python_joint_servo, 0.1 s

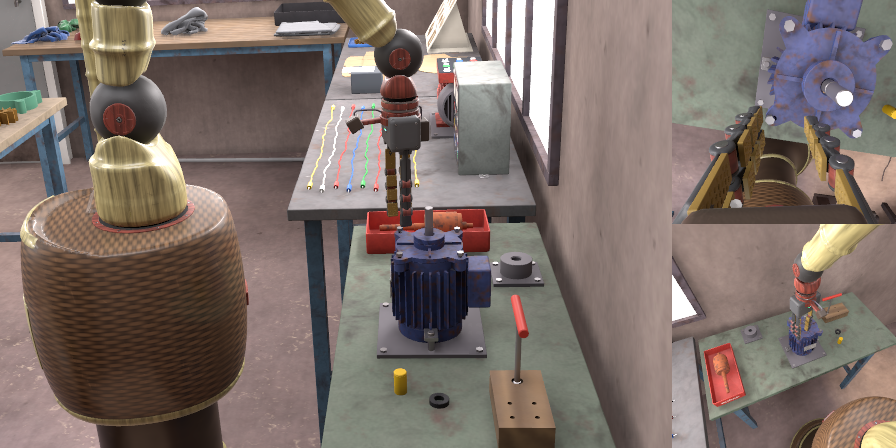R joints 12 5 31 107 0 37 -9, 488 -94 225, 0 -1 -100, -4 -100 1, 42. Torso joints 258. Base. Camera 153 -1464 796, 14 91 -39, 98 -18 -5
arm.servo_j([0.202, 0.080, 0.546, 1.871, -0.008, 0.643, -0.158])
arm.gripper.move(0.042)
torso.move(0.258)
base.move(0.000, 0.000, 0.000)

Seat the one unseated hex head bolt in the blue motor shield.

arm.servo_j([0.177, 0.081, 0.550, 1.874, 0.009, 0.640, -0.203])
arm.gripper.move(0.026)
